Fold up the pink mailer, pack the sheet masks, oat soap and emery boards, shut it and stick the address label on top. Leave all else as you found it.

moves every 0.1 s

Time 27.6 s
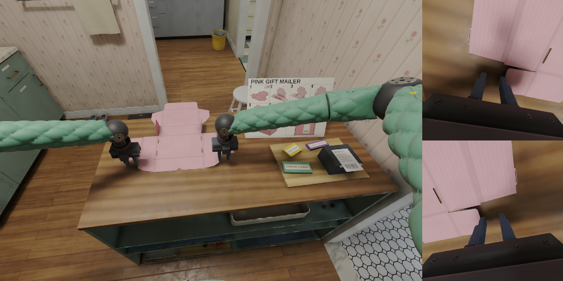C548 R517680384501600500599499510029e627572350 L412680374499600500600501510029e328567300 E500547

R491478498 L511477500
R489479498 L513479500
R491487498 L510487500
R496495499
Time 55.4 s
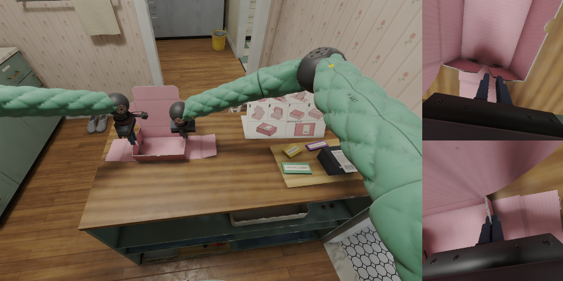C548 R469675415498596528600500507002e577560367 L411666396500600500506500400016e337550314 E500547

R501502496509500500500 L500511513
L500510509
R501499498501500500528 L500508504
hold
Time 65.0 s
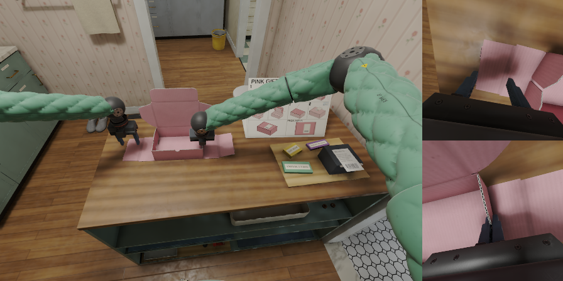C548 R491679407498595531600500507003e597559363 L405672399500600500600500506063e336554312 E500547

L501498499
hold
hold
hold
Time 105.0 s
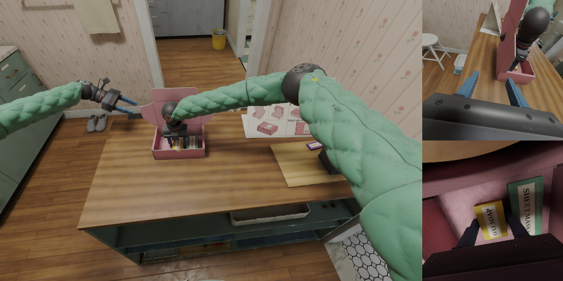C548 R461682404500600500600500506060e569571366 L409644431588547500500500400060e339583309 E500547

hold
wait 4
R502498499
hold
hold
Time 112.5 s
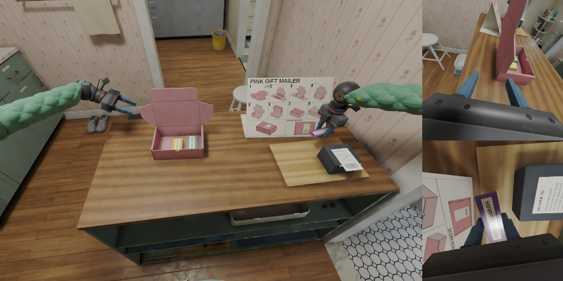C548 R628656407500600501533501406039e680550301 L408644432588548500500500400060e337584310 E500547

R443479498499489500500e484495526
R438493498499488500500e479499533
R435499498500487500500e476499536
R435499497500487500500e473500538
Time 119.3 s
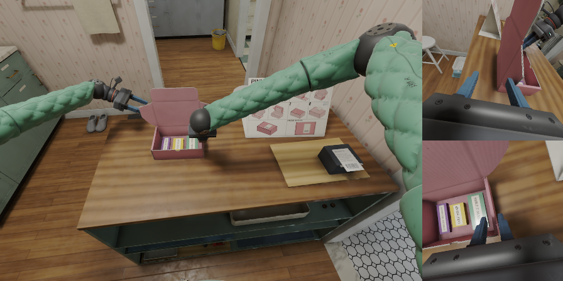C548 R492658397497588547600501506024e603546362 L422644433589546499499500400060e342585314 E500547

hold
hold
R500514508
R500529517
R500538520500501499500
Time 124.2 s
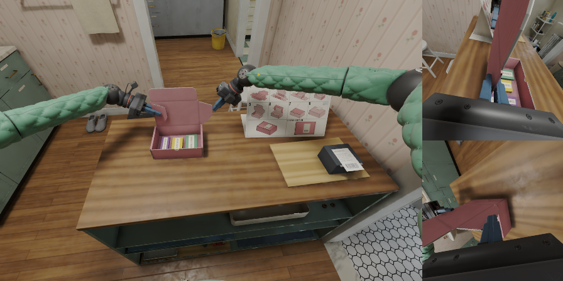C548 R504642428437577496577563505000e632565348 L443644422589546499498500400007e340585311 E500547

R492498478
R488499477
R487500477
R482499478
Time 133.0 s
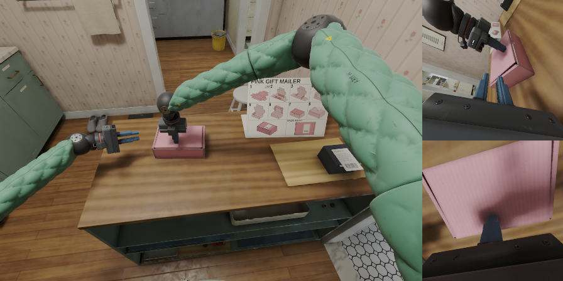C548 R462663396501600500600499501000e567543369 L423649393587522543493594466018e331624251 E500547

hold
hold
L500499500
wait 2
L501498500
hold
R501508498
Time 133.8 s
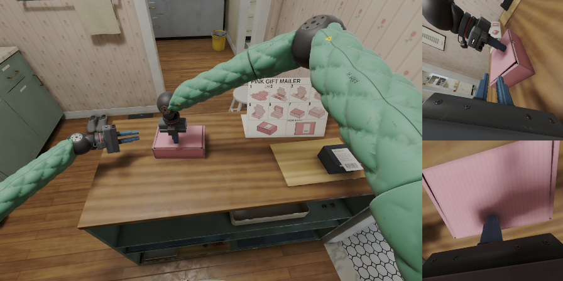C548 R462663396501600500600499501000e567543369 L422650394587522543493594466018e331624252 E500547

R500502497
R500495496
R500489495
R500485496e496495500
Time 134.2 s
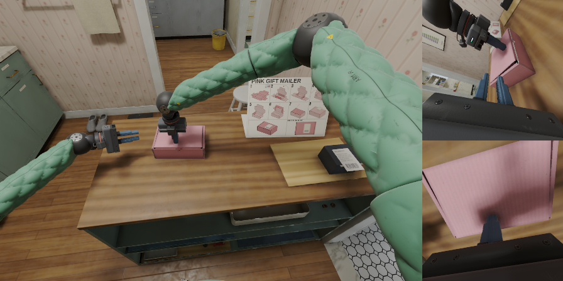C548 R462662394501600500600499501000e568542368 L422650393587522543493594466018e331624251 E500547

R501487497e495496500
hold
R501498499
R501500500
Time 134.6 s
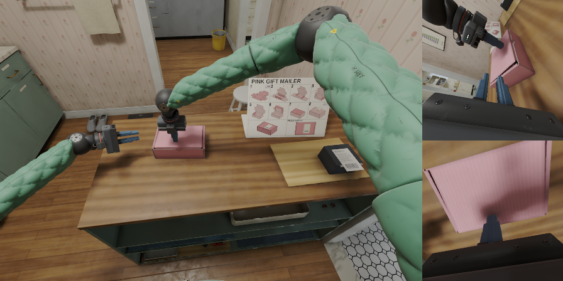C548 R462659394501600500600499501000e568539368 L423649393587522543493594466018e331624251 E500547

R501508500
R501515499
R501515498
R501511498
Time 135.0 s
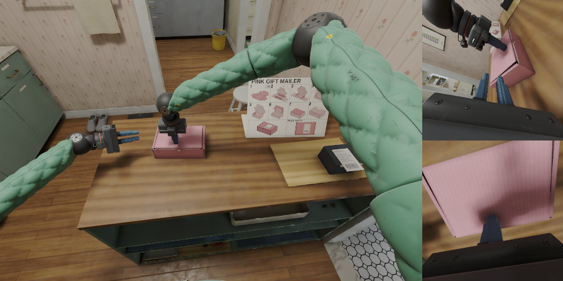C548 R462663394501600500600499501000e568542368 L423650393587522543493594466018e331624251 E500547

R501509498
R501509499
hold
hold
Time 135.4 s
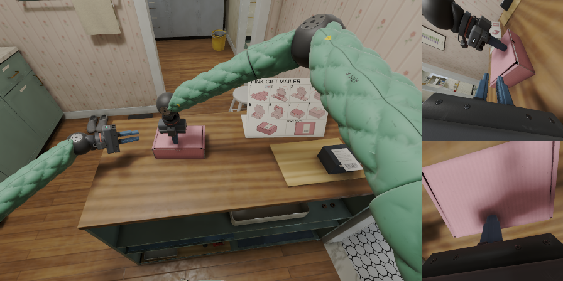C548 R461663395501600500600499501000e567543369 L422650394587522543493594466018e331624252 E500547

R502499495
R504491490
R505489482
R506491477
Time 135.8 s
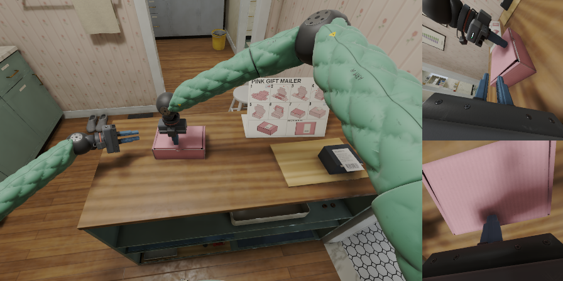C548 R462662391501600500600499501000e569540367 L423650393587522543493594466018e331624251 E500547

R506499475
R506507478e496506501
R504511487e494509501
R502510496
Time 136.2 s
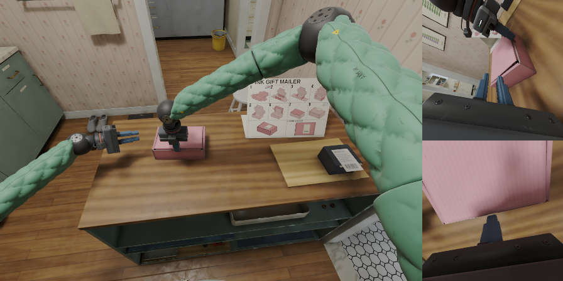C548 R464664383501600501600499501000e570540368 L423650393587522543493594466018e331624251 E500547

R501506502
R500500505
R501496504
R501493502
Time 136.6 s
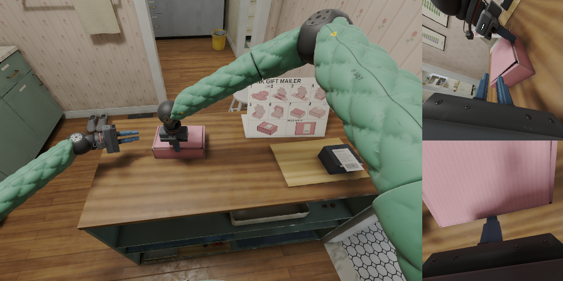C548 R464665384501600500600499501000e570540367 L423650393587522543493594466018e331624251 E500547

R501489502
R501486502
R501483503
R501482503
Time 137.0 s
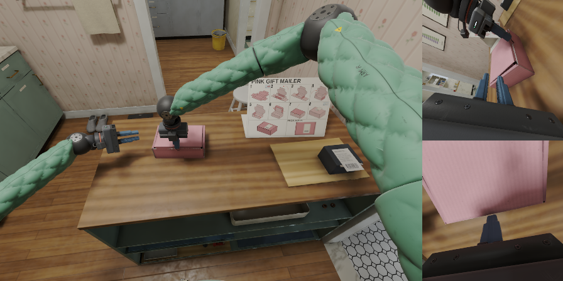C548 R464660385501600500600499501000e571538367 L423650393587522543493594466018e331624251 E500547

R501482503
R501483503
R501488501
R501495500
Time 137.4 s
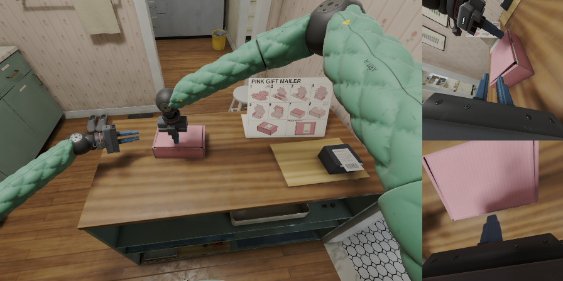C548 R464654387501600500600499501000e572534367 L423650393587522543493594466018e331624251 E500547

hold
hold
R517501502e507503500 L504504501505501501482
R534502506 L508510502509501502500e521530501
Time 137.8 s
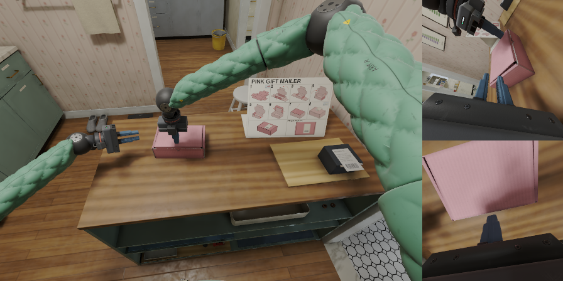C548 R466654387501600500600499501000e574534367 L423650393587522543492595468018e332625251 E500547

R544503509 L511515503512501503500e530541498
R543503508 L511515503512500503500e530540498
R541503508 L510513503512500503500e532538499
R541505508 L511514503512500502500e536541499
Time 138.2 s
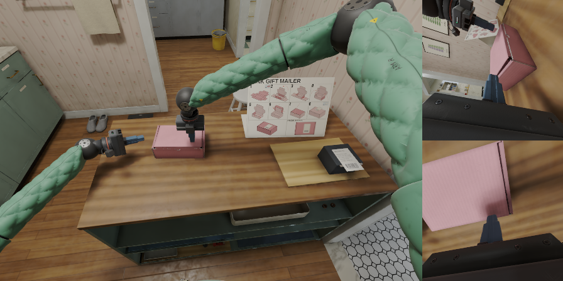C548 R483656391500600500600500501000e587533365 L426657395587518546488598484000e342640248 E500547

R535509507 L515512502509501502500e538539500
R527515505 L518510501505500501500e535533502
R515517503 L518505500503500501500e525522504
R506516501 L514502499
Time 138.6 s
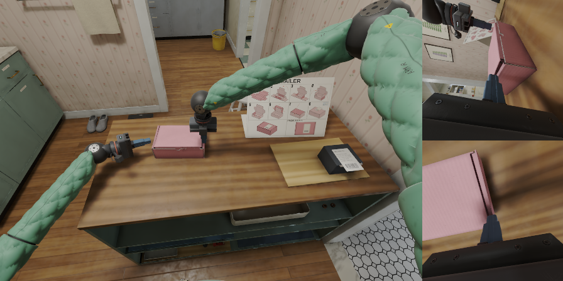C548 R494661394501600500600499501000e595536364 L432661396587515547486599493000e354652247 E500547

R498510499 L511500499
R495502498 L509499499
R496499498 L506498499
R498499499 L503498499
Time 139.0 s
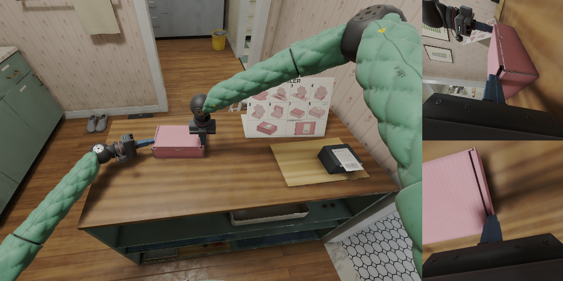C548 R493664394501600500600499501000e593538364 L436662396587515547486599494000e355653247 E500547

R499497499 L503496499498500500500
R499494499 L502494500495500500500
R499491500 L502491500493500500500
R499488500 L502489500492499500500
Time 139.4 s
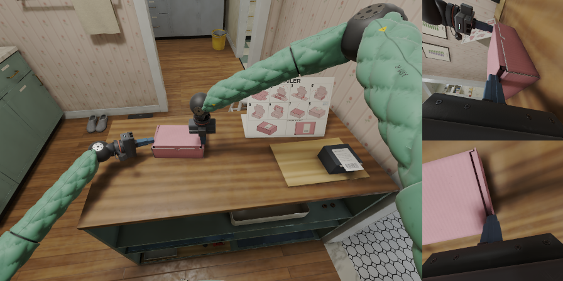C548 R493663394501600500600499501000e594537364 L436660396587518546486598488000e353651249 E500547

R499488500 L502488500491499500500
R499489500 L502489500492499499500
R499492500 L502492500495500500500
hold
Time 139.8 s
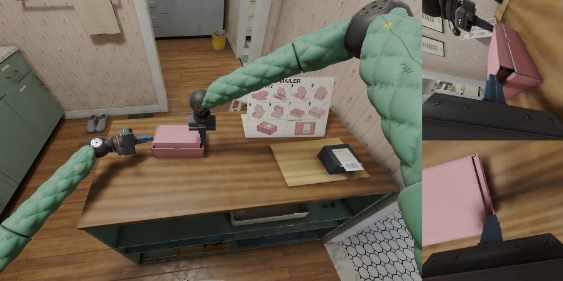C548 R493660395501600500600499501000e594535364 L436657397586522546486597478000e348646251 E500547

hold
hold
L502498499500500499500
R499496499 L502496500498500499500e500498508
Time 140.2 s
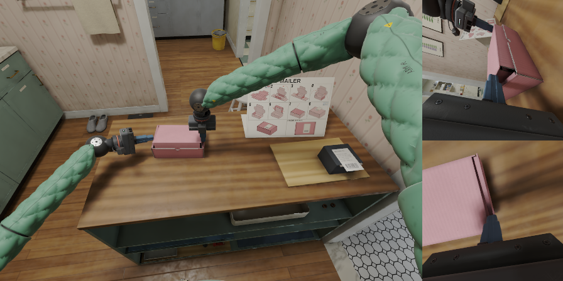C548 R493659395501600500600499501000e594535364 L436657397586523545486596477000e348645252 E500547

R498493501 L501493501495499499500
R498489502 L501490502492499500500
R499488502 L502490502491500500500
R499488502 L502489502491500500500
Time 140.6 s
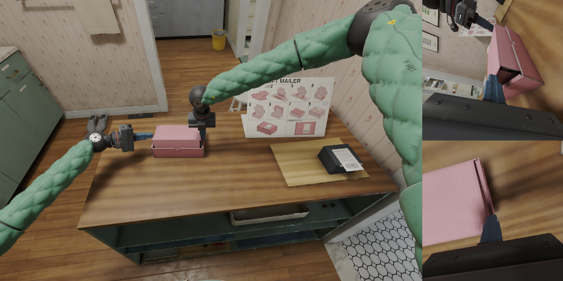C548 R493656396501600500600499501000e595534363 L436654398586527543487594468000e344640255 E500547

R499490501 L502490502492499500500
R500492501 L500492501494499500532
L496495500
R501497499 L494499500500501499500
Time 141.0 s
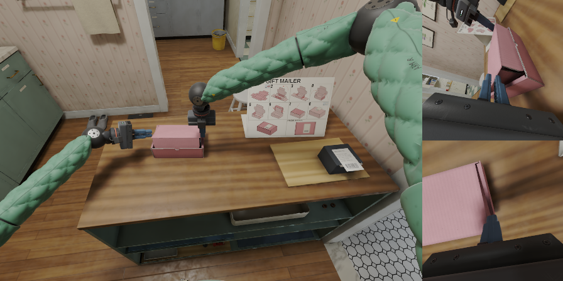C548 R492654397501600500600499501000e595533363 L434652399586530542487591461019e341636257 E500547

L495503501501500497500
L498506503501500496500
L499507504501500496500
L500504504501500496500
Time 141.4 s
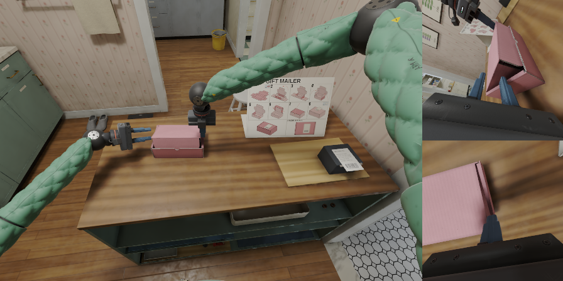C548 R493654397501600500600499501000e596533363 L433655400587525542492592462032e345641257 E500547

L500503502
L505501502501500499500
L516501504e510506514
L524502506500500500500
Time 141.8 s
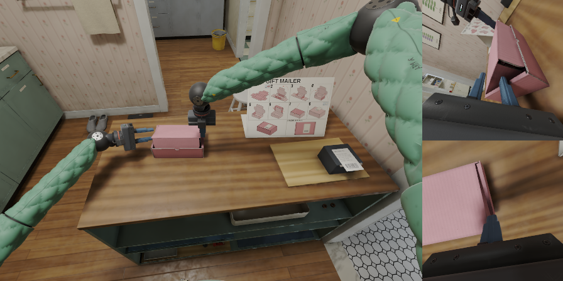C548 R493654397501600500600499501000e596532363 L437656402588523542493593463032e348643258 E500547

L527502509
R501499499 L524502508
L519501506
L511499503500500500468
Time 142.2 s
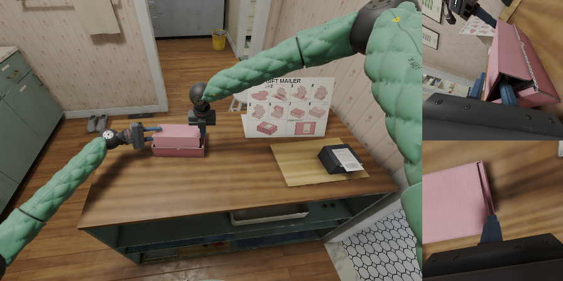C548 R493654397501600500600499501000e595532363 L445658405588523542493592462032e351646263 E500547

L506498501
L504498500
L503497500
hold
hold
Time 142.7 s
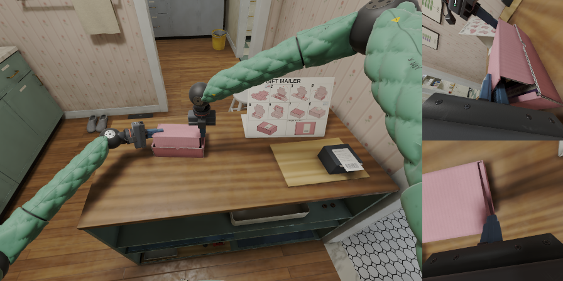C548 R493654397501600500600499501000e596532363 L446657406588523542493592462007e352646264 E500547

hold
hold
R517497487505502500540e511492496
R534495475509504500540e523483491
R543494467510503500540e539492487
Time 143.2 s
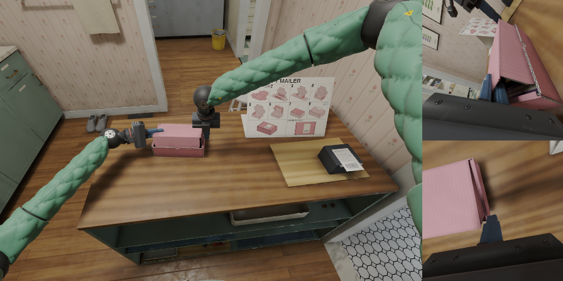C548 R499653392501600507600499499008e601528360 L446657406588523542493593463007e353646264 E500547

R541495467509502500537e545507486 L502498499
R532497474507501500500 L501495501495500500500
R522497483505500500500 L500491503490500500500
R510498492 L499487505484500500500e489478524
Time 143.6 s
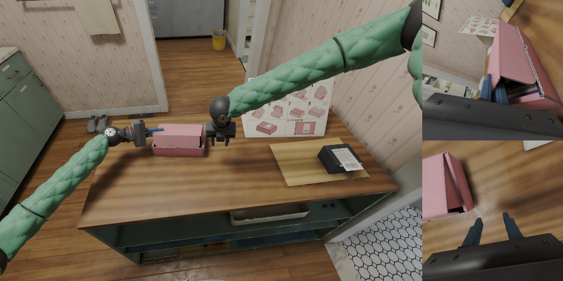C548 R511652382500598517600500497045e615528356 L446655407588526540493590456007e350644267 E500547

L499485507480500501500
L500482510475500501500
R497499499 L501481513471500501500
R479499500502500500500 L502480517468500501500
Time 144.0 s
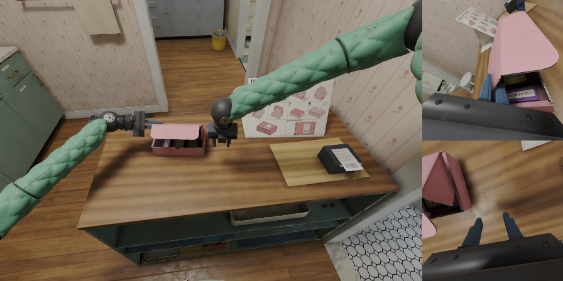C548 R512652381501598517600500497045e616528356 L446649411588539529493569428007e346632280 E500547

R459499500504500500500 L502482519467500502500
R447499500504500500500 L502484521467500502500e516478552
R445499500504500500500 L501487522467499501500e521480552
R444498504504500500500 L502490523468499501500e526483551
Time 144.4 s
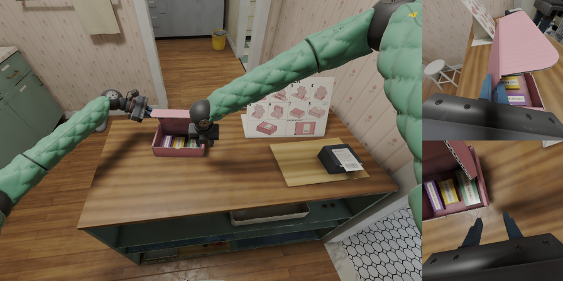C548 R493652382501597522600499497045e598530362 L446643420587549507492528404007e350623298 E500547

R446499507504500500500 L502493521471500502500
R447501512503500501500e447513511 L502495517477500501500
R449503517503500501500 L502497512483499501500
R451503523 L502497506491499501500
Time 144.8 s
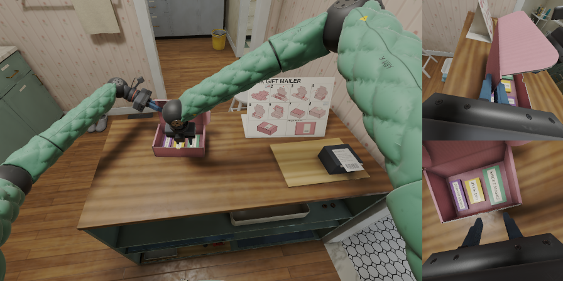C548 R470653386501596526600500497045e577533365 L446642427587549490491494401007e358618312 E500547

R453504525502500500500
R458504524502500500500
R462503521 L501498498
R471502517502500501500
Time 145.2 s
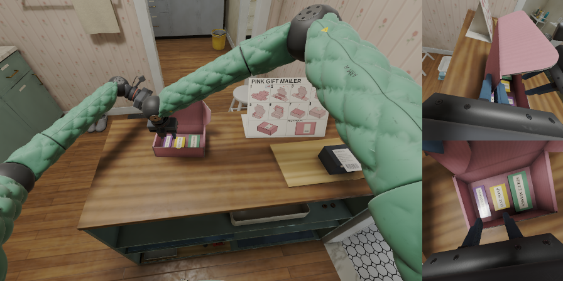C548 R452656396502596528600499497045e561539367 L447642427586549489492492401007e359618313 E500547

R480501512
R490500507
hold
hold
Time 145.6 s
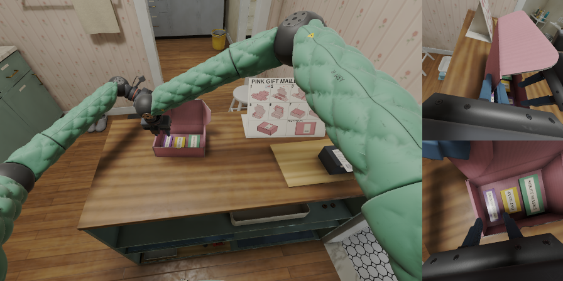C548 R446657400501596529600500497045e556541367 L447642427586549489492492401007e359618313 E500547

L501498499
R501500499
R501512503500498500500
R501526507500497500500e490523500
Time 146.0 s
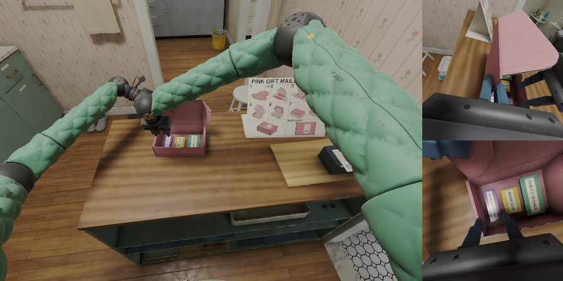C548 R446658401501596529600500498045e555543367 L447642427586549489492492401007e359618313 E500547

R501535510 Le507501507
R501534511 L501498499499500500500
R501532510501499500500
R502535508
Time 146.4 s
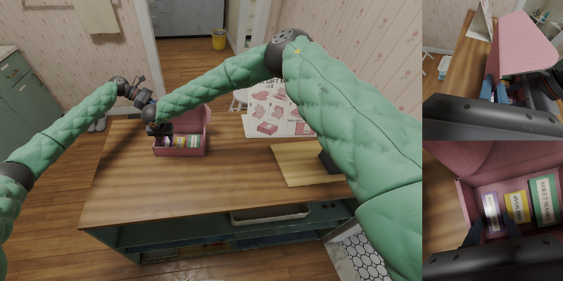C548 R447673405500596529600500500045e552551367 L447642427586549489492491401007e359617313 E500547

R501525507
R502516505
R505507501
R508501499 L501498499
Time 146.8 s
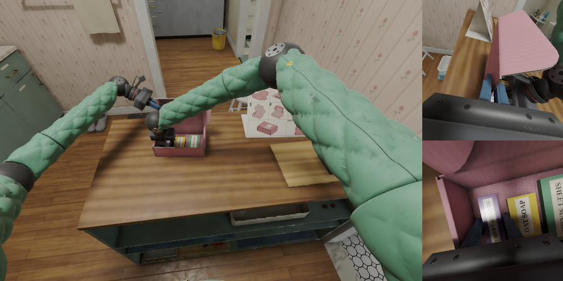C548 R447681408500595530600500500045e550558366 L447642427586549488492491401007e359617313 E500547

R511497499
R511498499
R509499499
R506499499
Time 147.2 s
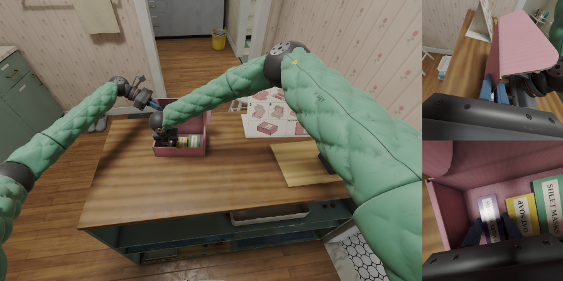C548 R451681408500595530600500500045e553557367 L447642427586549488492491401007e359617313 E500547

R503497498
R501492497
R500473491
R501454485
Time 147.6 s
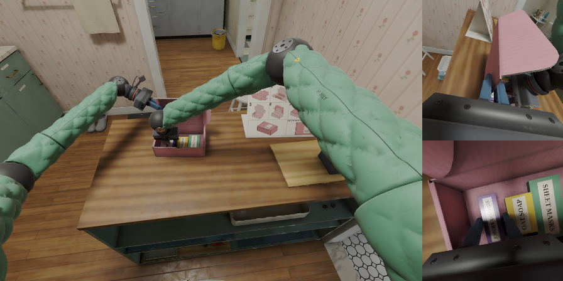C548 R451677406500595530600500500045e555554367 L447642427586549488492491401007e359617313 E500547

R504443482500500501500
R511446481499500502500
R528457484498500504500
R544472486498500506460
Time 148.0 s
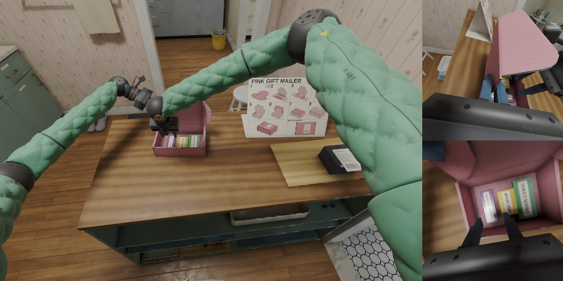C548 R454658400498596530600502501045e566539367 L447642427586549489492491401007e359617313 E500547

R555485489498500507460
R557491490498500508460e561498492
R558493491498500508463
R556492491497500508500
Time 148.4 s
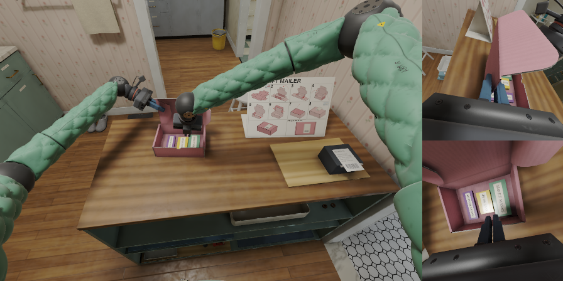C548 R475652396488595527599512500005e594535363 L447642427586549488492491401007e359617313 E500547

R556492496496499511500
R555490503495499514500e574512474
R553488513494498518500e572516470
R546486521492497521500
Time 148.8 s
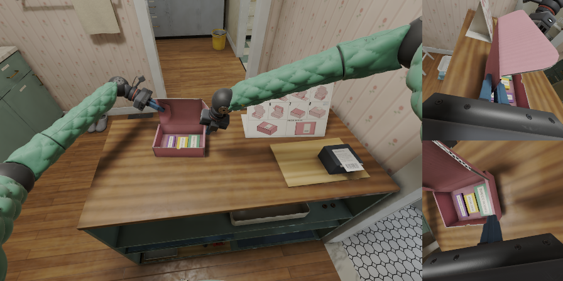C548 R500649397469593520595532501000e624538353 L446642427586549489492491401007e358617313 E500547

R536486533491496522500
R522486542491495521500
R502487545492495517500
R489490541494496513500
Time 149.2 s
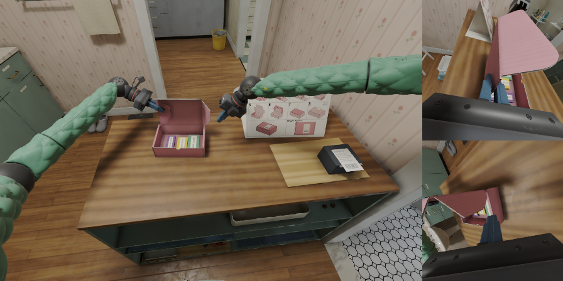C548 R509644413443582506582557500000e639553344 L446642428586549488492491401007e357618313 E500547

R484493533496497509500
R488495523498498505500
R494496511499499503500
hold
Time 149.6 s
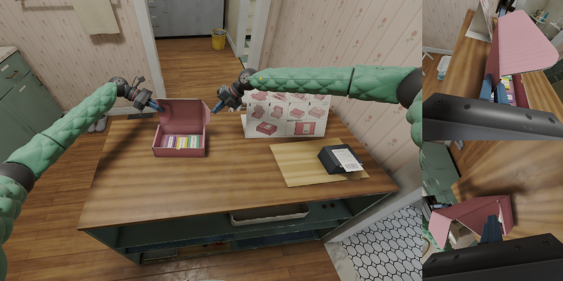C548 R504642424436577500577564500000e635562346 L446643427586549488492491401007e358617312 E500547

R501498499
hold
hold
hold
